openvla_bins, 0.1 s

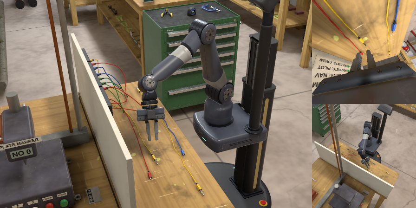R -12 138 1592, 10 99 -5, 99 -10 9, 18. Base. Camera 1051, -3 -85 -53

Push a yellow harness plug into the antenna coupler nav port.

128 137 128 128 123 125 43 128 128 128
